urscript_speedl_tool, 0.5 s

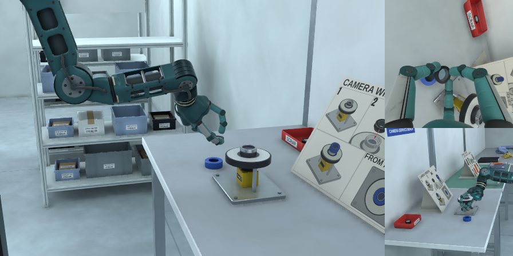R 77 386 1226, 65 71 28, 67 -34 -66, 28, tips 0 -28 152, 8 5 146, -24 14 152. Base. Camera 481, 0 29 96, 100 0 0

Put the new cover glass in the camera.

speedl(in_tool([-0.041, 0.232, -0.073, -0.36, -0.20, 0.42]), a=5)
rq_move(233)
set_thumb([0.000, 0.000, 0.000])
set_index([0.000, 0.000, 0.000])
set_middle([-0.002, -0.002, 0.001])
set_base([0.000, 0.000, 0.000])
